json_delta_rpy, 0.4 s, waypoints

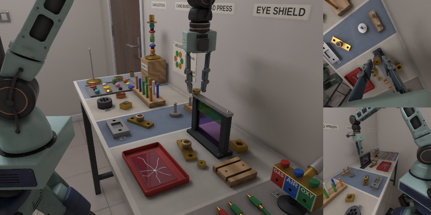R 530 200 181, 0 0 -100, 99 14 0, 35. Base. Camera 399 -592 461, 1 91 -41, 100 -2 -1

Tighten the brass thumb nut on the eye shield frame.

{"arm": {"position": {"x": 0.3, "y": 0.4, "z": -1.2}, "rotation": {"roll": -0.1, "pitch": 0.0, "yaw": 55.4}}, "base": {"forward": -0.1, "left": 0.0, "turn_left": 0.0}}
